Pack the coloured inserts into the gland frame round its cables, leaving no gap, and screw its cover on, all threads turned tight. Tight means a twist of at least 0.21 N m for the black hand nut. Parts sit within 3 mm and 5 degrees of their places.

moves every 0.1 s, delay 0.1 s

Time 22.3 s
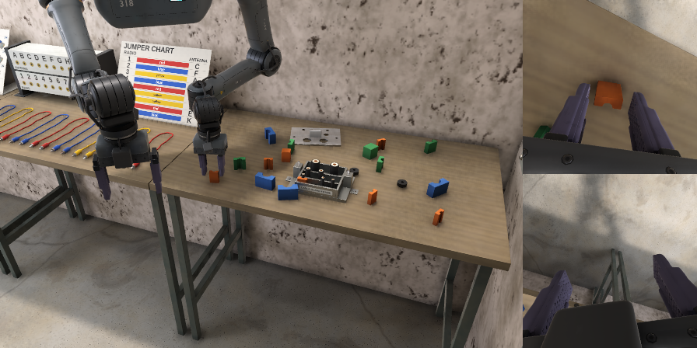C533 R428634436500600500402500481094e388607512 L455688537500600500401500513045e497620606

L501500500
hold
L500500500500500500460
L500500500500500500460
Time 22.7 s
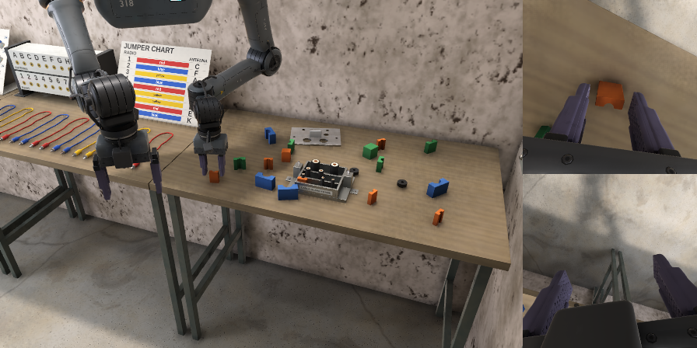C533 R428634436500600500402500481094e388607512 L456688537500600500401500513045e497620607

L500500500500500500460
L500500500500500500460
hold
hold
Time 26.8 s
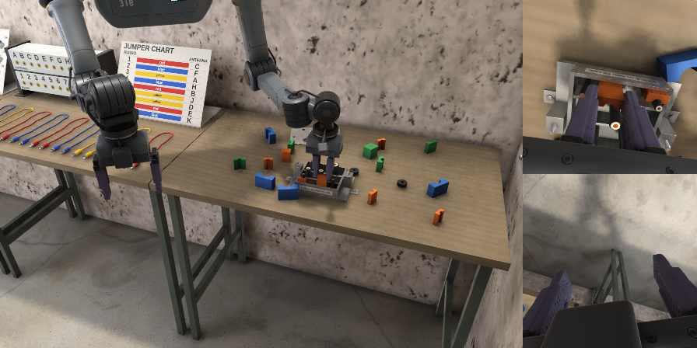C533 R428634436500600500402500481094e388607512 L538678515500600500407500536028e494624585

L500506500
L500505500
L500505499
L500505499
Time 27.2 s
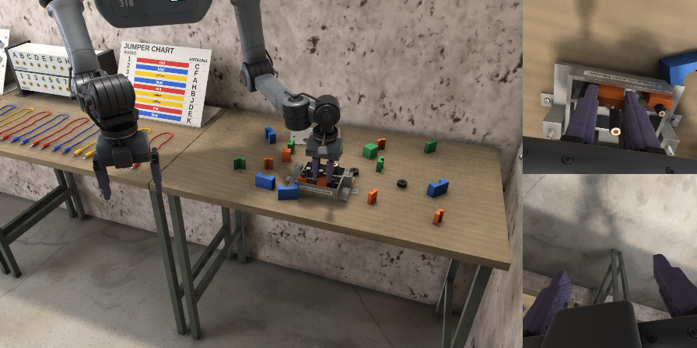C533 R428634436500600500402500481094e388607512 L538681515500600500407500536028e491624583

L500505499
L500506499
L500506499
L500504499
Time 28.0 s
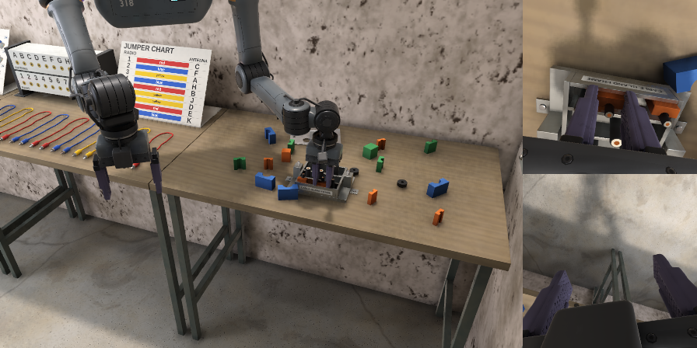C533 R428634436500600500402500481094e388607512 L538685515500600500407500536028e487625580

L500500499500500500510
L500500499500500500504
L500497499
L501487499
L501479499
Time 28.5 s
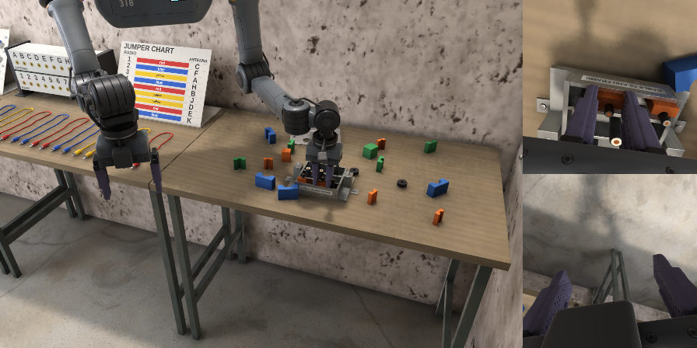C533 R428634436500600500402500481094e388607512 L537684515499600501407499536034e488625580

L502483499
L502493500
hold
hold
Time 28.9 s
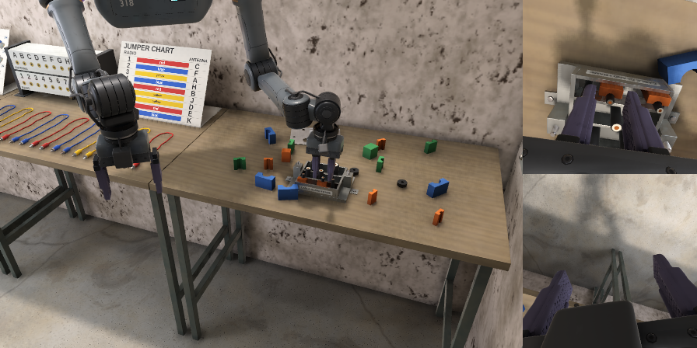C533 R428633436500600500402500481094e388607512 L538678515500600500407500536032e494624584

hold
hold
L502500500500499500513
L511498498500491500500
L522496495500480500500
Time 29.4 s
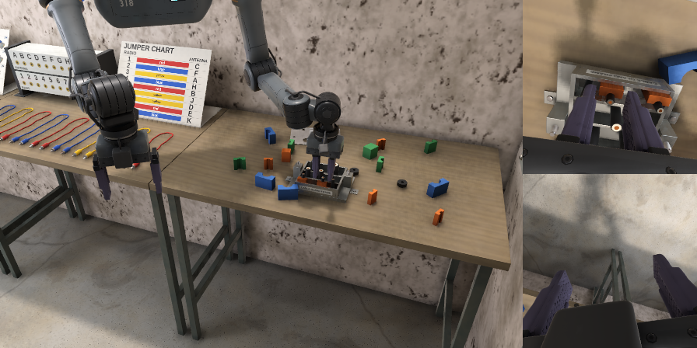C533 R428634436500600500402500481094e388607512 L539678515500600500406500534032e494624584

L531497494500472500500
L537499493500467500500
L538500493500465500500
L539499493500465500500e515494470
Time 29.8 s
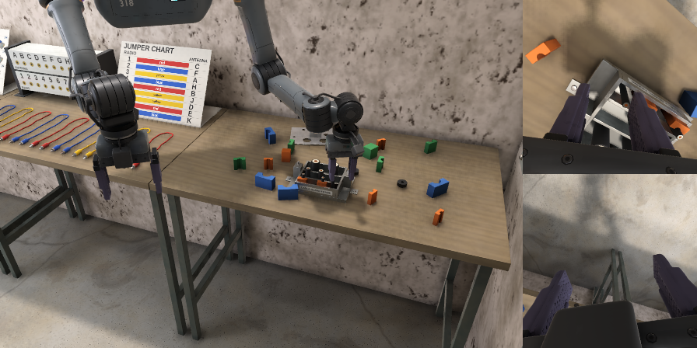C533 R428634436500600500402500481094e388607512 L553677511500600500401500489045e501623574

L539499493500465499500e514492470
L537500493500466499500e515489467
L531500494500471500500e514488470
L523500496500479500500e511489477
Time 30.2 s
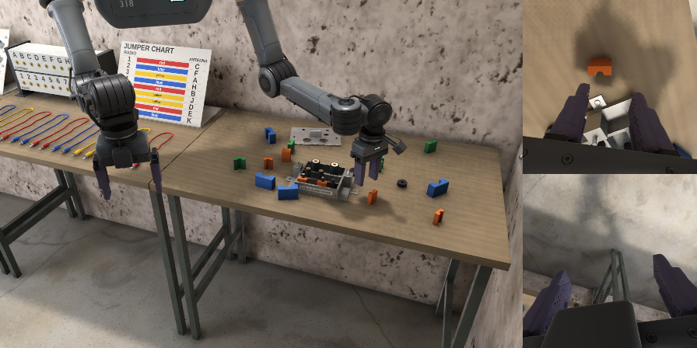C533 R428634436500600500402500481094e388608512 L570677507500600500420500441045e507619559

L512500499500489499500
hold
hold
L500500500
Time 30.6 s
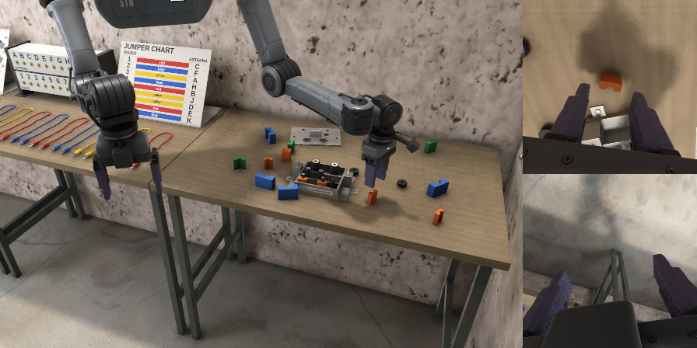C533 R428634436500600500402500481094e388607512 L574677506500600500429500429045e509616553

L500502499
L500512500501501500500
L499522500
L498522499500501500500
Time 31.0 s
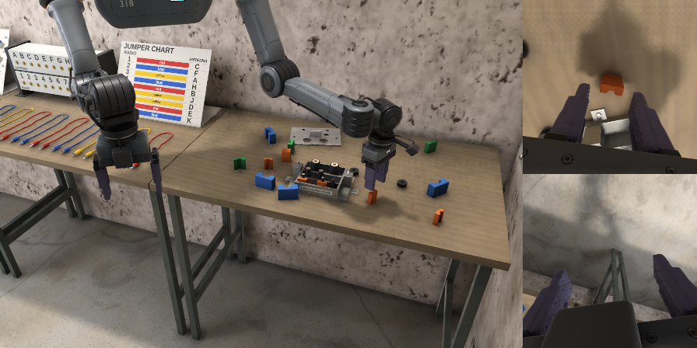C533 R428634436500600500402500481094e388607512 L574681506500600501429500430045e508616551

L499516499
L500508500
L500503500
hold
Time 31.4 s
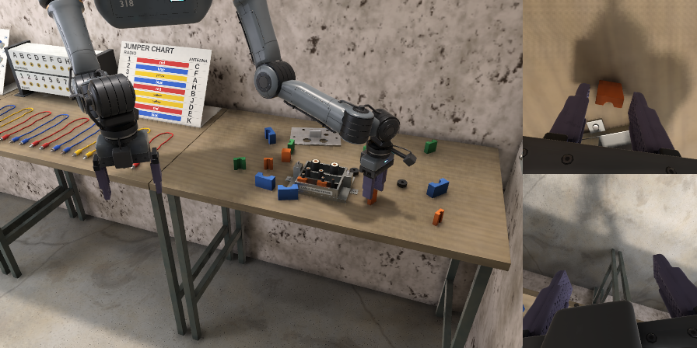C533 R428634436500600500402500481094e388607512 L574687506500600500428500431045e504615547

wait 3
L500500500500500500460
L500500500500500500460
L500500500500500500460
hold
hold
L500500500500500500466
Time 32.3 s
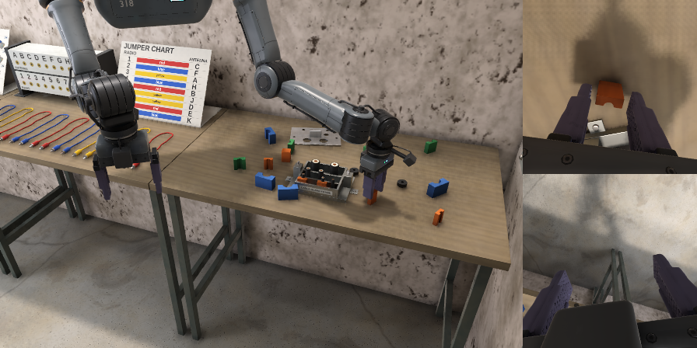C533 R428634436500600500402500481094e388607512 L574687506500600500428500430034e504615547

hold
hold
L498490501
L495473502
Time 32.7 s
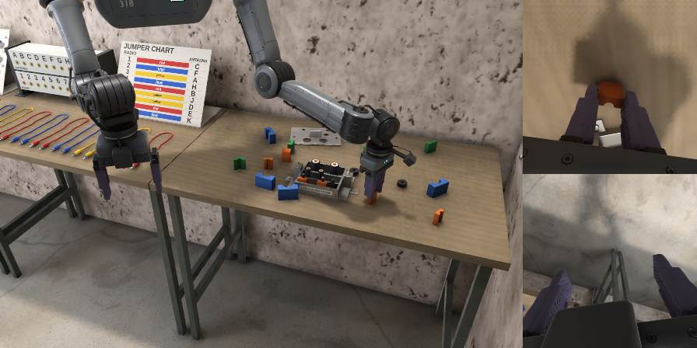C533 R428634436500600500402500481094e388607512 L573687506500600500428500430028e504615547

L485465503500505500500e511511543
L468467504500514501500e506514562
L455476507500524501500e500511559
L455484506500531501500e494507545
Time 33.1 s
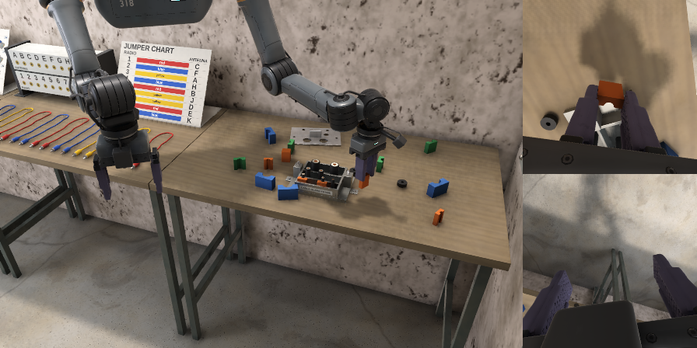C533 R428634436500600500402500481094e388607512 L564672508501600500419501442028e508619564

L465490504500535502500
L476496503500536501500
L483499502500535500500
L485500502500535500500
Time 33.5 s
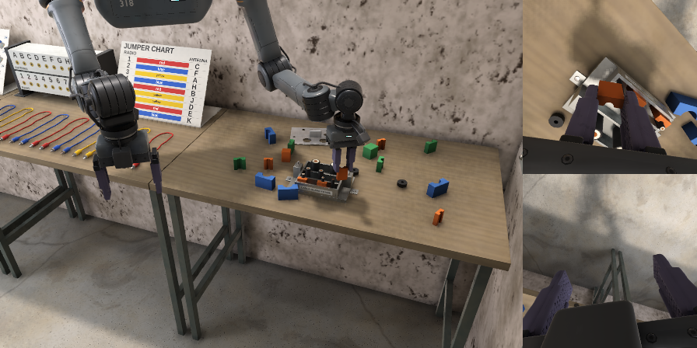C533 R428634436500600500402500481094e388607512 L550669511500600500400500491028e505622579

L488501502500532501500
L490503502500525501500
L493503501500516500500
hold
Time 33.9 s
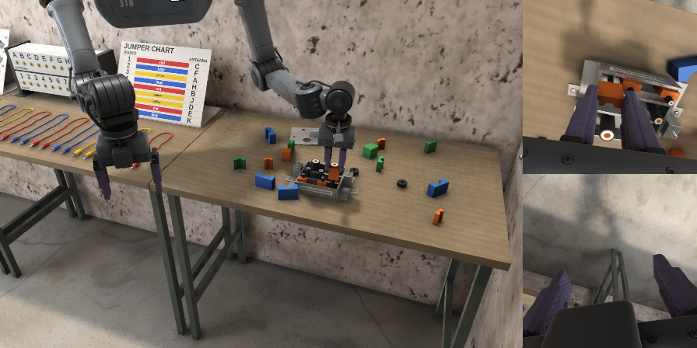C533 R428634436500600500402500481094e388607512 L545670512500600500406500534028e500623582

hold
L501500500500500500500
hold
hold
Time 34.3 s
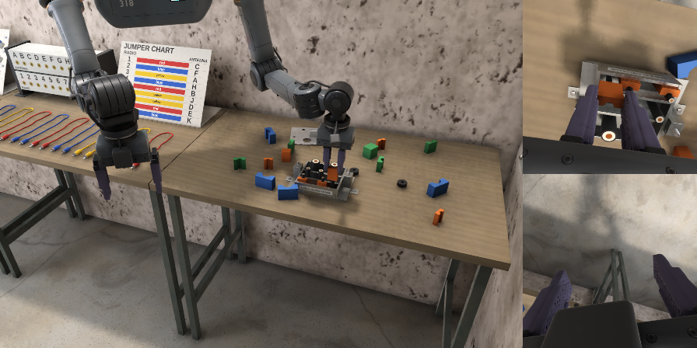C533 R428634436500600500402500481094e388607512 L545670512500600500407500537028e499623583

L500501500
L500504500
L500505500
L500505501
L500505502
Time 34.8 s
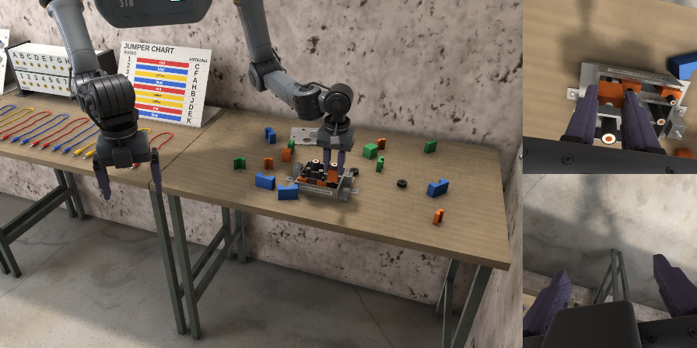C533 R428634436500600500402500481094e388607512 L545671512500600500407500536028e498624582

L500505503
L501505503
L500505501
L500506501
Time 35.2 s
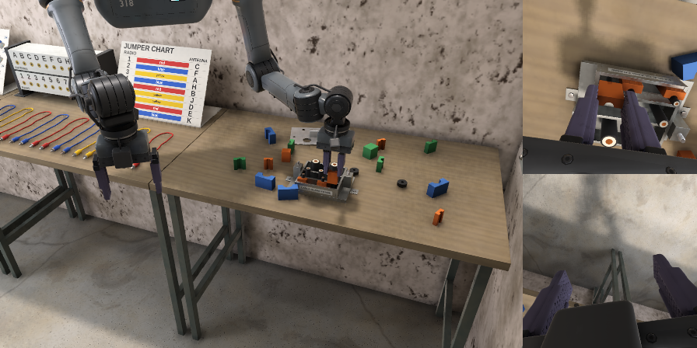C533 R428633436500600500402500481094e388607512 L545674513500600500407500536028e496624582

L500506501
L500506501
L500506501
L500506501
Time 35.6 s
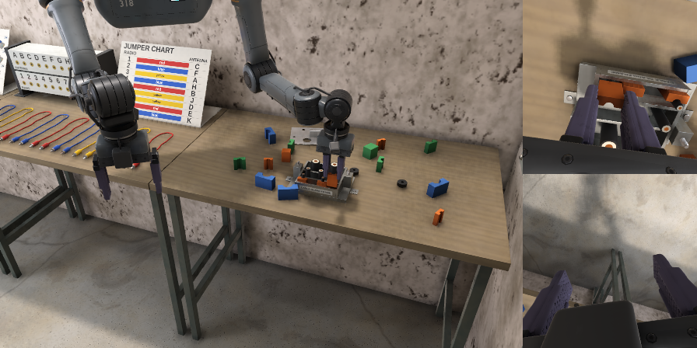C533 R428633436500600500402500481094e388607512 L545676513500600500407500537028e494624581

L500506500
L500505500
L500505500
L500506500
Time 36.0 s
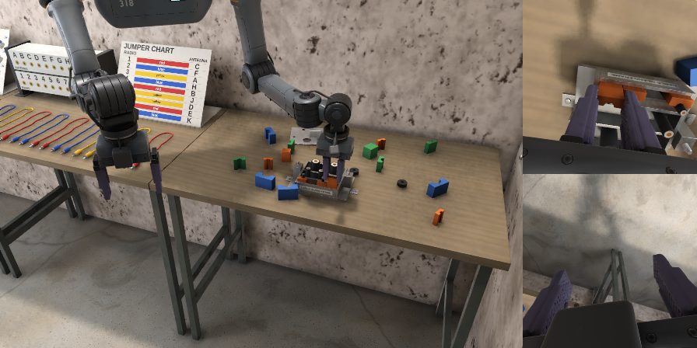C533 R428634436500600500402500481094e388607512 L545679513500600500407500536028e492624580

L499506499
L499505499
L500505499
L500505499
